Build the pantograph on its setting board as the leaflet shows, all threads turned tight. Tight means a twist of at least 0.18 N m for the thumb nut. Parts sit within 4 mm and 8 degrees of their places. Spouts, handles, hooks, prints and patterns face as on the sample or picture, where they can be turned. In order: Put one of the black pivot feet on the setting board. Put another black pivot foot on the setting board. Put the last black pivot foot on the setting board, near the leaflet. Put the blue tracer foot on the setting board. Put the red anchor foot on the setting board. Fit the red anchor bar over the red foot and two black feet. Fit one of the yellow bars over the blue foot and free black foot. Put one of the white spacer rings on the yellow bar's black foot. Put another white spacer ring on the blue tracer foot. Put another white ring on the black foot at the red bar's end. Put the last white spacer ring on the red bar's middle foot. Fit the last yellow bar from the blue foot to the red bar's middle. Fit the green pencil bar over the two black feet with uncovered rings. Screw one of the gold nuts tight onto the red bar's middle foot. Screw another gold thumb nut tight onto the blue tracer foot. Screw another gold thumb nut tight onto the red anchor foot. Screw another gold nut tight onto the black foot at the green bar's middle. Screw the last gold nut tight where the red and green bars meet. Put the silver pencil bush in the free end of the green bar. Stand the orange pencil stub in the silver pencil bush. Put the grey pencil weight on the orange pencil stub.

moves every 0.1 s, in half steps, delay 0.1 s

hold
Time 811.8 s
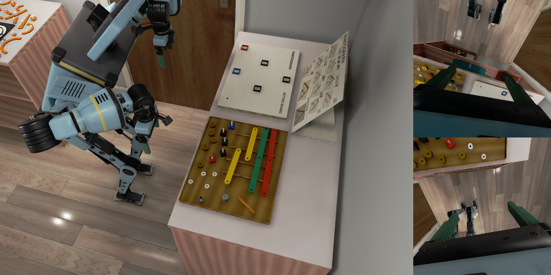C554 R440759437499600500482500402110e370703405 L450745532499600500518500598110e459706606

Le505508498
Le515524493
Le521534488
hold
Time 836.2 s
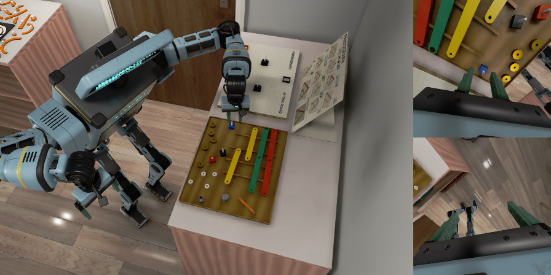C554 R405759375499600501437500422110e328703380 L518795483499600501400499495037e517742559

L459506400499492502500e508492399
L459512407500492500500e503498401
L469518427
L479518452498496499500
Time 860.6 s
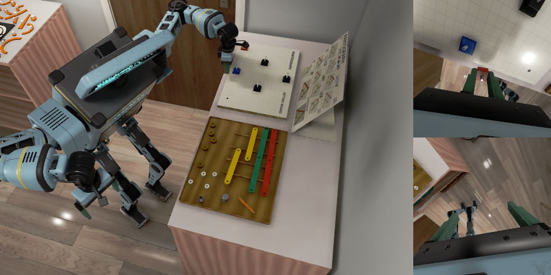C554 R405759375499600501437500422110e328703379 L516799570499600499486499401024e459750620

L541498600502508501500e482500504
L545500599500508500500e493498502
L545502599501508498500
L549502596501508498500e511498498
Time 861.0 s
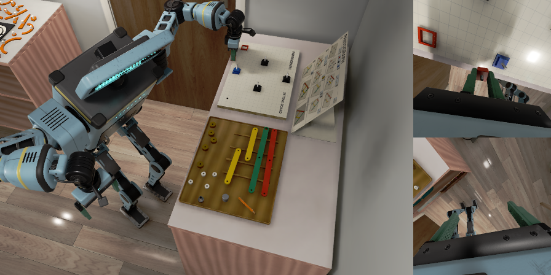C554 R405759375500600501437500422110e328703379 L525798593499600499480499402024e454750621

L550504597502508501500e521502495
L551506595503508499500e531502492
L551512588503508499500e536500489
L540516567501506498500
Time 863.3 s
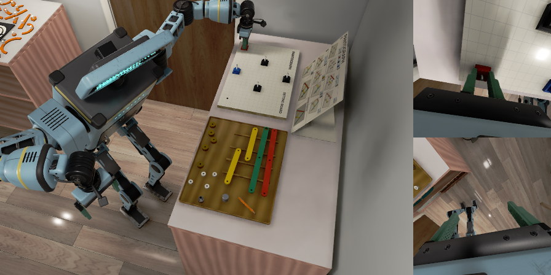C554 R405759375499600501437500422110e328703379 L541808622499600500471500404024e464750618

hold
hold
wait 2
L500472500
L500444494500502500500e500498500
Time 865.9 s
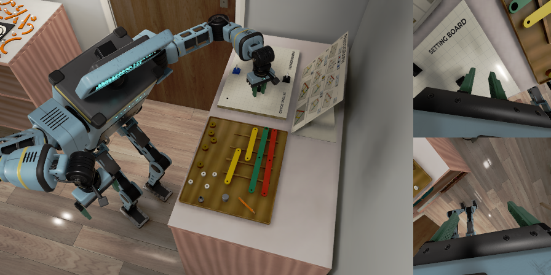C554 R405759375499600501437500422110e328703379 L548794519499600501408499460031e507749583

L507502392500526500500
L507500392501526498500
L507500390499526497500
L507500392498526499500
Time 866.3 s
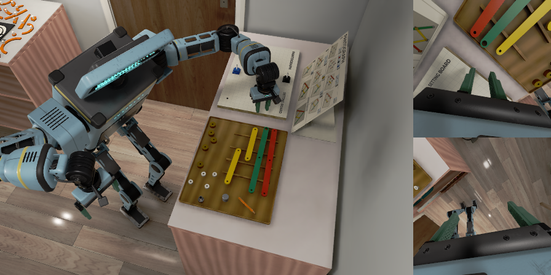C554 R405759375499600501437500422110e328703379 L550794495499600501402499479031e516750563

L507500392500526500500
L507502392500524500500
L507506390498526499500
L507512392498526499500
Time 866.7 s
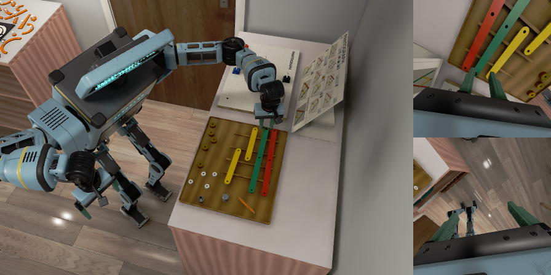C554 R405759375499600501437500422110e328703379 L551795472499600501400499498031e520749540

L507522398501524498500
L506532406501524498500
L505540434498520499500
L503540463498514499500
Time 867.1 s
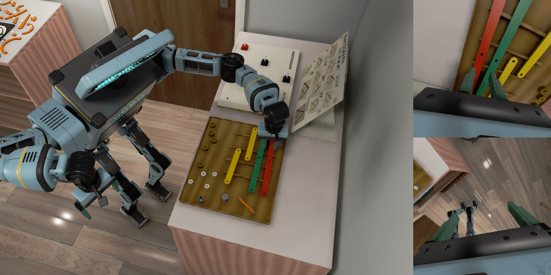C554 R405759375499600501437500422110e328703379 L553799449499600501402499518031e516750516

L504528489
L503512499501502498500
L500506500500502500500
hold
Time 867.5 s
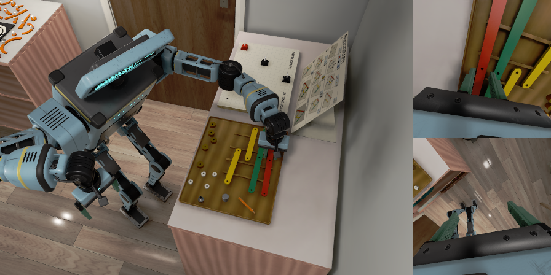C554 R405759375499600501437500422110e328703379 L553805444499600501403499524031e514753510

hold
hold
hold
L501518498
L501536498
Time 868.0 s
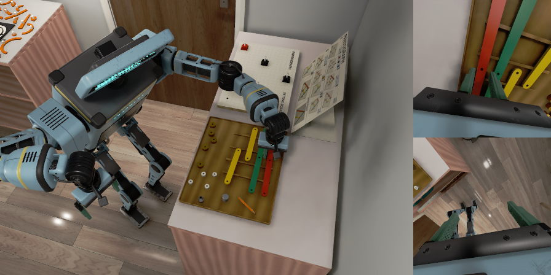C554 R405759375499600501437500422110e328703379 L553806444499600501403499525031e514753510

L501534498
L502518501
L500508500
hold
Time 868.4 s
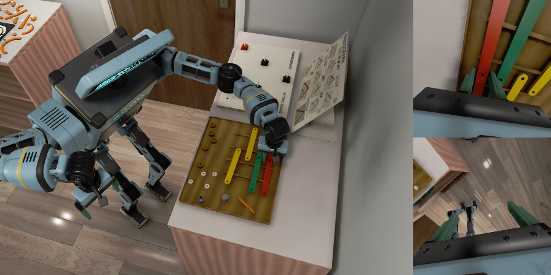C554 R405759375499600501437500422110e328703379 L553812444499600501403499525031e514756509

hold
L500500500500500500487
hold
hold
hold
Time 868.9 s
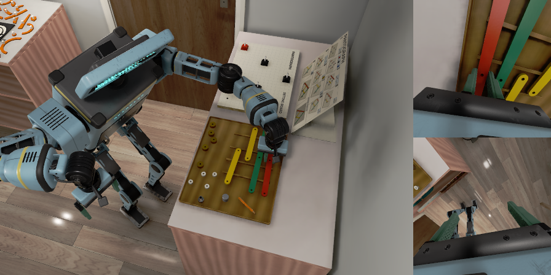C554 R405759375499600501437500422110e328703379 L553812444499600501403499525022e514756510

hold
L500498500500500500495
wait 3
L500474500500500500504
L501446504500498500500
L502428524500492500500
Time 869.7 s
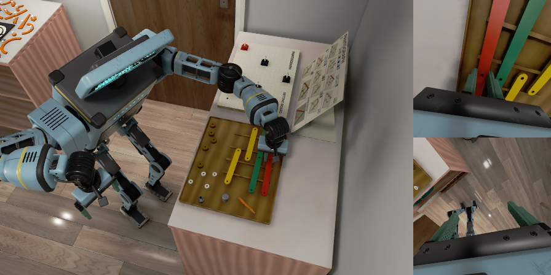C554 R405759375499600501437500422110e328703379 L553810444499600501403499525022e514755510

L503424550500486500500
L507440577500482500500
L507462594500482500500e521482595
L508478603499482502500e516488603
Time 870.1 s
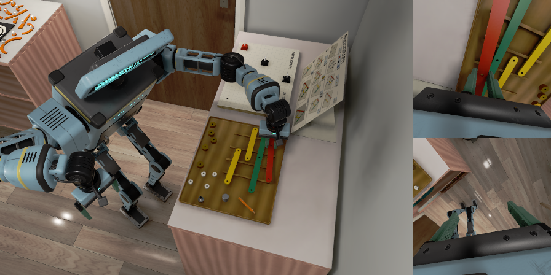C554 R405759375500600501437500422110e328703379 L554795454500600500401500516022e518749521

L507486605499484502500
L507498606502484501500
L510496603502482501500
L510500603502482501500
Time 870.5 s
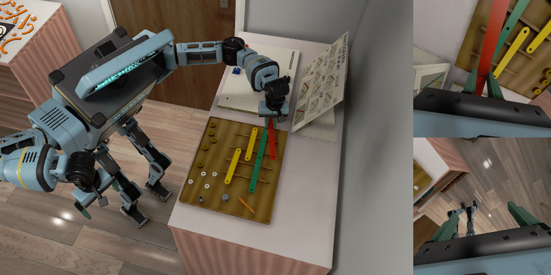C554 R405759375499600501437500422110e328703379 L555791476500600500400500503022e520747544

L509500605500482500500
L507500605500484500500
L507500605499484502500
L508500603499484502500
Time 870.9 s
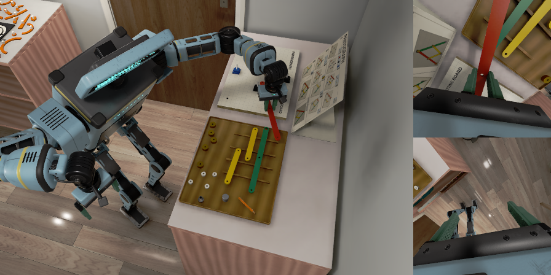C554 R405759375500600501437500422110e328703379 L557791499500600500401500489022e516749563

L509500605502482501500
L509500605502482501500
L509500605500482500500
L507500605500484500500
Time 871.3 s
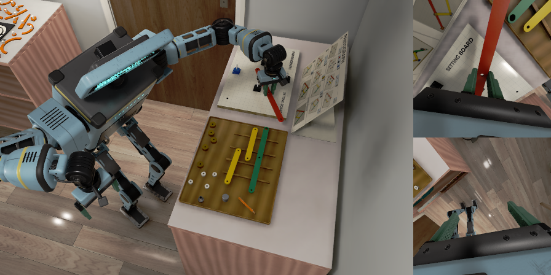C554 R405759375500600501437500422110e328703379 L559791522499600500403499476022e510749580

L507500605500484500500
L508500603500482500500
L509500605500482500500
L509500605502484501500
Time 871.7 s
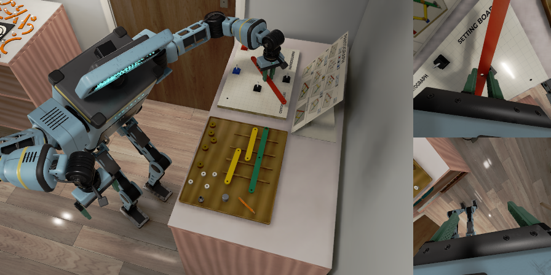C554 R405759375499600501437500422110e328703379 L560791545499600500407499464022e501749592

L509500605502482501500
L508502603501482498500
L507504605501484498500
L509508601500484500500
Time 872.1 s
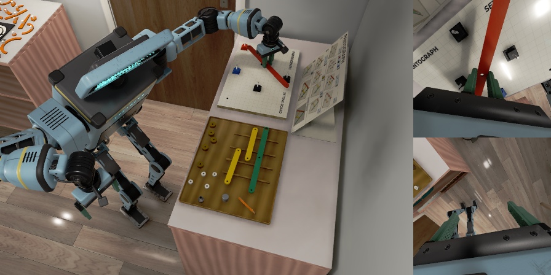C554 R405759375499600501437500422110e328703379 L562792568499600500412499452022e494749600

L509512594500484500500
L505516570502488501500
L503518546502492501500e490506509
L503514522e496506505
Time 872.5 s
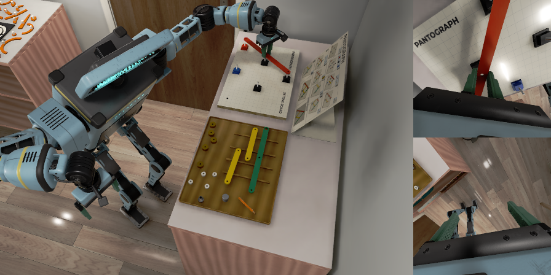C554 R405759375499600501437500422110e328703379 L563794588499600500418499442022e489749604

L501508509500498500500e497502503
Le501500503
hold
hold
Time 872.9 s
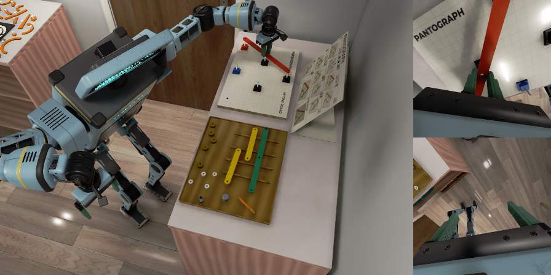C554 R405759375500600501437500422110e328703379 L563796591499600500419499441022e489749605

L501500498
hold
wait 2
L500504500
L501510498
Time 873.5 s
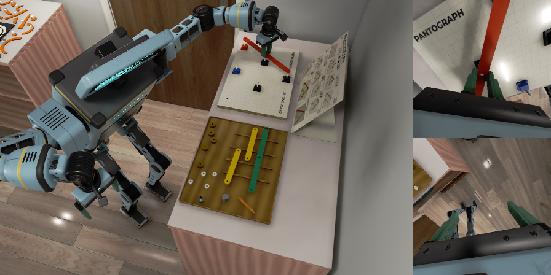C554 R405759375499600501437500422110e328703379 L564796591499600500419499441022e489750605

L501512498
L500512500
L500518500
L500526500
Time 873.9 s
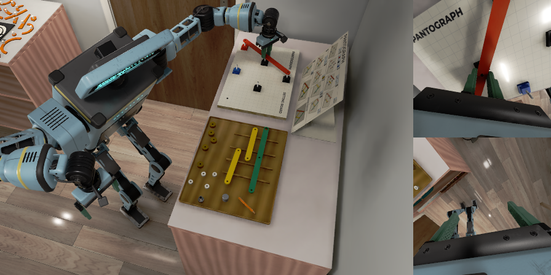C554 R405759375499600501437500422110e328703379 L564799591499600500419499441022e489750605

L500528500
L499526502
L500518500
hold
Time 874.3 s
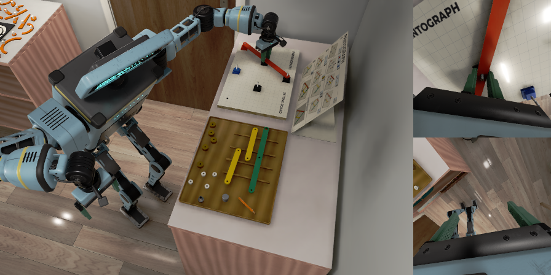C554 R405759375499600501437500422110e328703379 L564805591499600500419499441022e489750605

L500502500
hold
L500500500
hold
L500500500501500498510
hold
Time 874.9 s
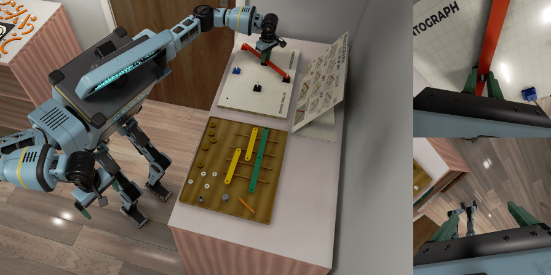C554 R405759375499600501437500422110e328703379 L564805591499600500419499441022e489750605

hold
hold
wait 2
L500472500
L498442493500502500500
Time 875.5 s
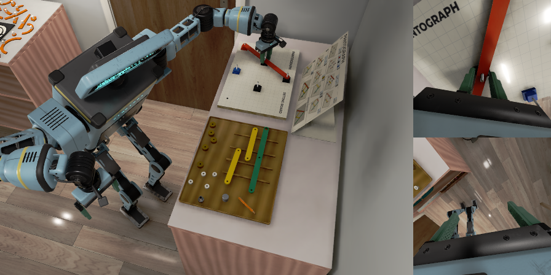C554 R405759375499600501437500422110e328703379 L564805591500600500419500441032e488750605

L492434463500510500500
L484442431499518502500
L480458408499522502500
L478476396500522500500
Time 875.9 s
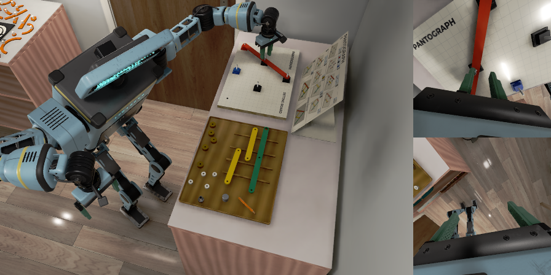C554 R405759375499600501437500422110e328703379 L562793583499600500415499447032e489749604

L477488392500520500500
L475496391500520500500
L476500394500520500500
L476500394499522502500
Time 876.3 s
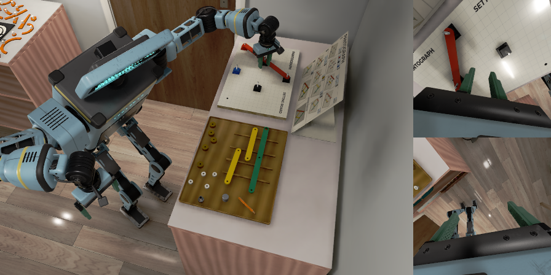C554 R405759375499600501437500422110e328703379 L557789560500600500408500461032e494749600

L476500394499522502500
Re500500500 L474500393498520499503e536494458
L474500393498520499500
L476498394500520500500
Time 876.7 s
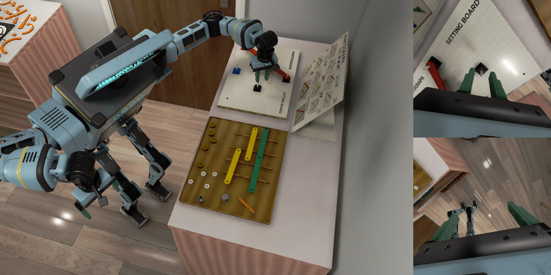C554 R405759375499600501437500422110e328703379 L552790536499600501403499476035e501749592

L476502394499520502500
L477500392499522502500
L476500394500522500500
L476500394500520500500e533492425
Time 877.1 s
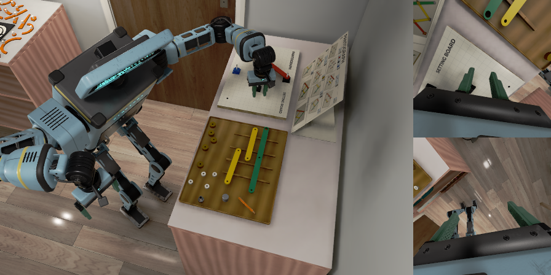C554 R405759375499600501437500422110e328703379 L547789513499600501400499492035e510749578

L475502391498520499500
L476504394498520499500
L476514394500522500500
L478522396500522500500
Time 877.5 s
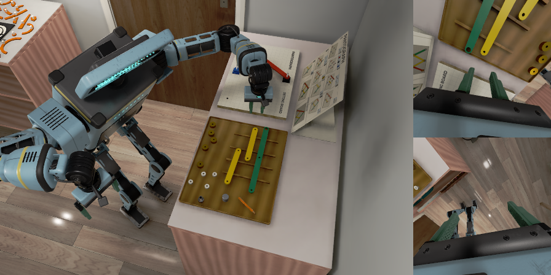C554 R405759375499600501437500422110e328703379 L542790489499600501400499508035e517748561

L479540405500520500500
L482554419498518499500
L489556447498516499500
L495548477500512500500e500514481
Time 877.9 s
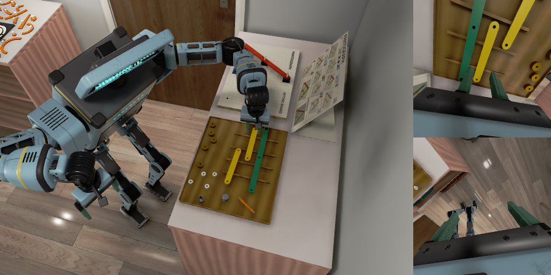C554 R405759375499600501437500422110e328703379 L537798469499600501403499523035e520751543

L498530493500506500500
L499512497
hold
hold
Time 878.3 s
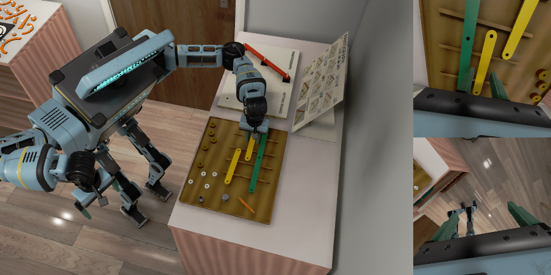C554 R405759375499600501437500422110e328703379 L537805465499600501404499528035e520753540

hold
hold
hold
L499520502
L501538503
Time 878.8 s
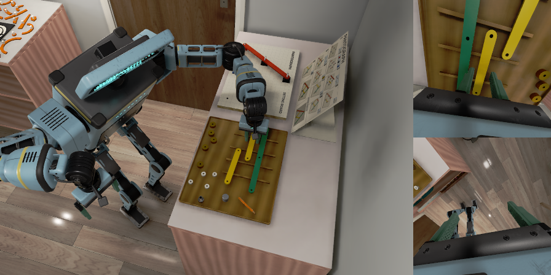C554 R405759375499600501437500422110e328703379 L537805466500600501404499528035e520753540

L501534503
L500520500
hold
hold
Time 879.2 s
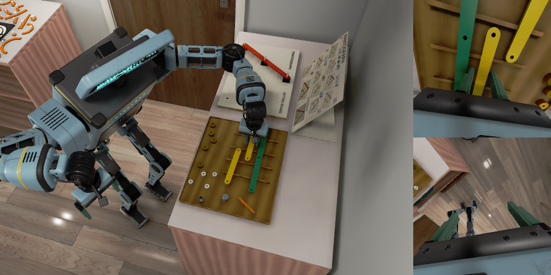C554 R405759375499600501437500422110e328703379 L537812466499600501404499528035e520756541

L500500500500502500483
hold
L500500500500500500500
hold
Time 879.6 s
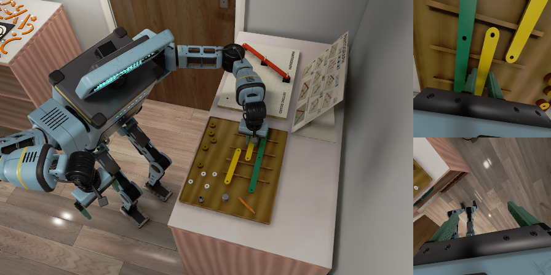C554 R405759375499600501437500422110e328703379 L537812466499600501404499529022e520756540

hold
L500500500500500500495
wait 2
L500472500500498500504
L500442506500496500500
L500426530500486500500
L503428558500476500500
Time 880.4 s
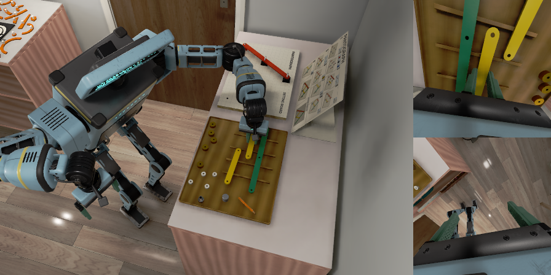C554 R405759375499600501437500422110e328703379 L537806466500600501404499527022e520754541

L504442584500472500500
L502464601500472500500
L502482607499472502500
L503492610501472503500e472492596
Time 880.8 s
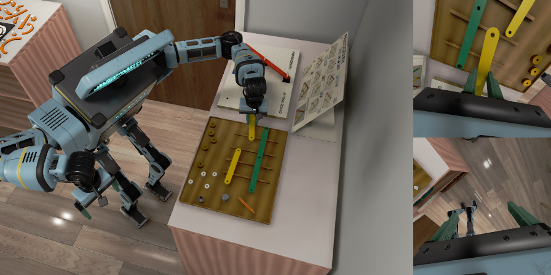C554 R405759375499600501437500422110e328703379 L537793483500600500400500508022e518750557

L503498610502472501500
L503498610500472500500
L503502610502472501500
L504500608502472501500
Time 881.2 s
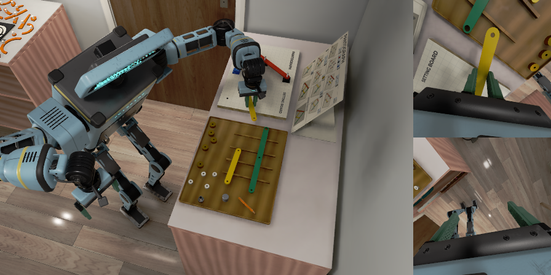C554 R405759375499600501437500422110e328702379 L537792507499600500401500487022e510749578

L503500610500472500500
L503500611500472500500
L503500611500472500500
L503502610500472500500
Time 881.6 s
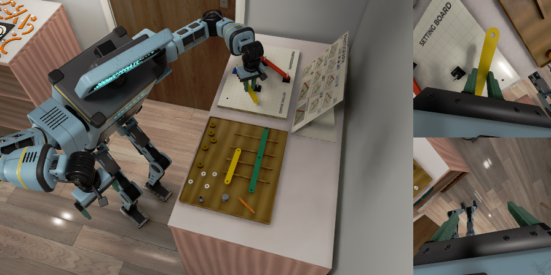C554 R405759375500600501437500422110e328702379 L538792531499600500406499466022e498749596

L505508606500472500500e441504553
L503512599502474501500e446508544
L501516579502478501500
L501518556500484500500
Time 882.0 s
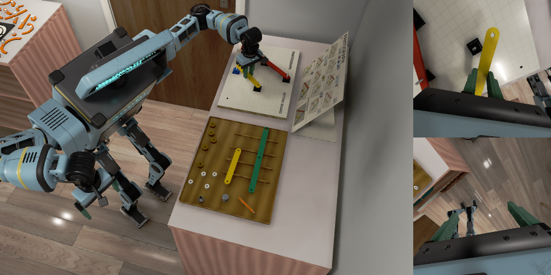C554 R405759375499600501437500422110e328703379 L538794554499600500415499447022e485750608

L503516529500492500500
L503510510
L500504500
hold
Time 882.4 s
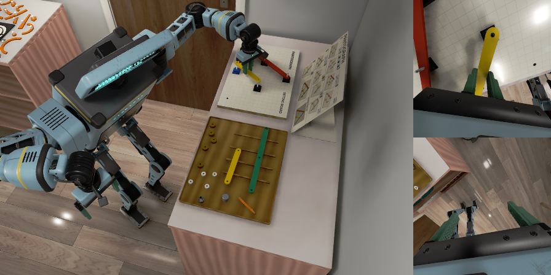C554 R405759375499600501437500422110e328703379 L539797562499600500419499441022e480749611

L500500500500498500500
hold
hold
hold
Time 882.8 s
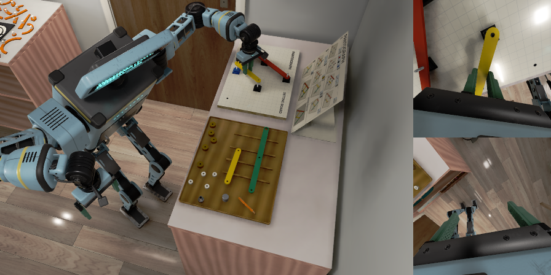C554 R405759375499600501437500422110e328703379 L539797562499600500420499440022e480749611

L500502500
L500504500
L500508500
L498512499
L498520499
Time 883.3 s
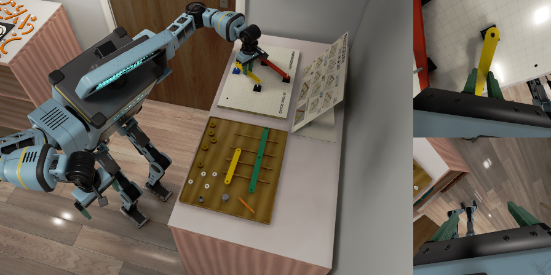C554 R405759375499600501437500422110e328703379 L539798562499600500420499440022e480749611

L499528502
L499534502
L499532502
L499530502
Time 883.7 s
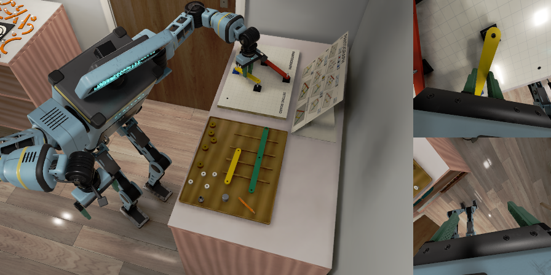C554 R405759375500600501437500422110e328703379 L538802562500600499420500440022e479749611

hold
hold
L502514501
L500484500500500500500
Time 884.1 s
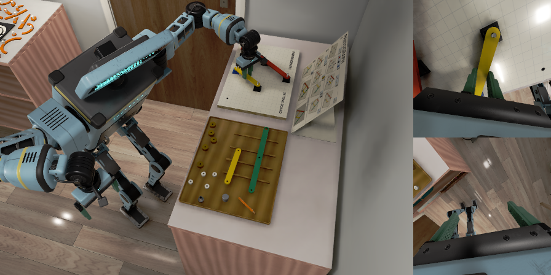C554 R405759375499600501437500422110e328703379 L538805562498600501420499440022e480749611

L498476499504500501500
L498480499507500505500
L501484498509500505500
L501488498509500505500
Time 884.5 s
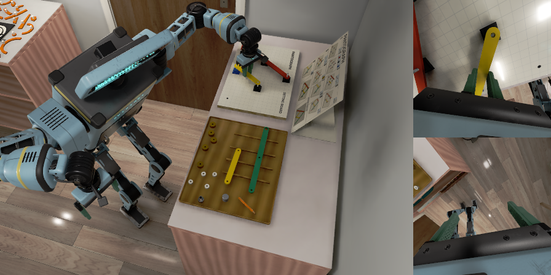C554 R405759375499600501437500422110e328703379 L538800562497600504420499440022e481749610

L500492500507502505500
hold
hold
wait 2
L500502500498500499500
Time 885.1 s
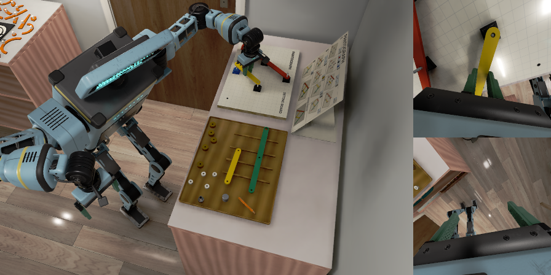C554 R405759375499600501437500422110e328703379 L538799562494600508419500441022e484749608

L500504500
L500506500496500499500
L500508500497500497500
L500506500
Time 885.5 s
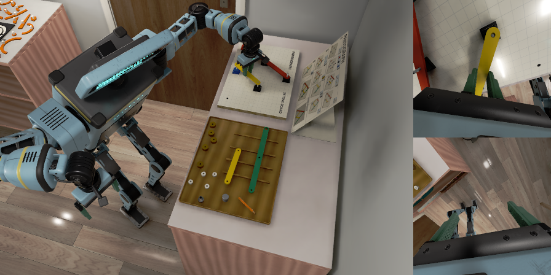C554 R405759375499600501437500422110e328703379 L538800562495600506419499441022e483749609

hold
hold
L500510500498498499500
L500518500496498499500
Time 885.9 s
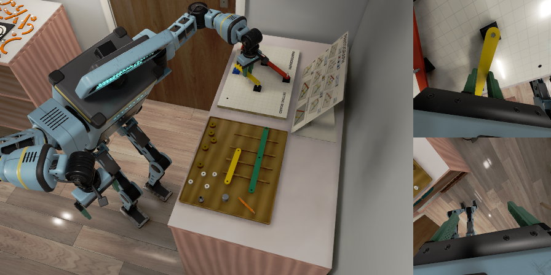C554 R405759375499600501437500422110e328703379 L538801562496600505419500441022e483749609

L499522502
L500522500
L500516500
L500508500
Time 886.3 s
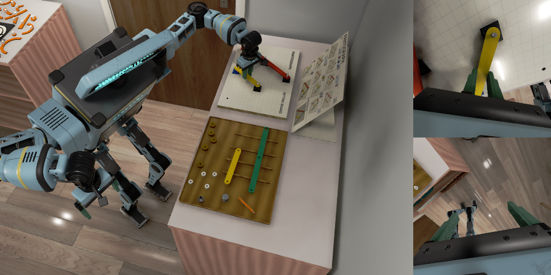C554 R405759375499600501437500422110e328703379 L538805562496600504420499440022e482749610

hold
hold
L500502500500500500510
hold
